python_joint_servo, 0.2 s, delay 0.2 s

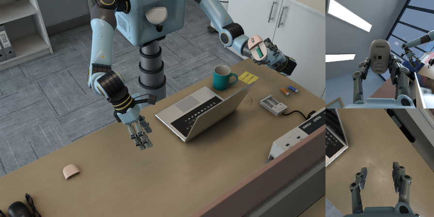R joints 60 31 72 43 -106 125, 656 -425 196, 40 26 -88, 76 -63 17, 67. L joints 58 2 44 131 -91 32, 640 84 333, -7 -77 63, -43 -54 -72, 49. Torso joints 320. Camera 1274 -764 1022, -60 39 -70, 56 82 -2
right.servo_j([1.053, 0.543, 1.259, 0.747, -1.846, 2.178])
right.gripper.move(0.067)
left.servo_j([1.018, 0.035, 0.771, 2.281, -1.592, 0.552])
left.gripper.move(0.049)
torso.move(0.320)

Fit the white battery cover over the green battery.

right.servo_j([0.896, 0.708, 1.304, 0.688, -1.811, 2.441])
left.gripper.move(0.044)
